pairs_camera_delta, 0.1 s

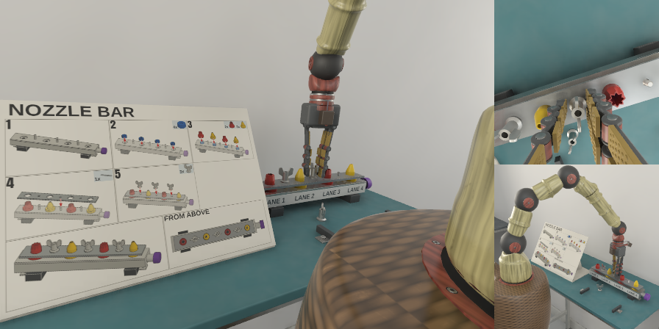R 187 12 731, -5 97 25, 98 0 20, 25. Base. Camera 289, 6 -97 -25

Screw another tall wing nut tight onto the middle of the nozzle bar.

position x=+2 y=-11 z=-3 rotation rx=+0.4 ry=-2.0 rz=-0.2 | base forward=+0 left=+0 turn_left=+0.0
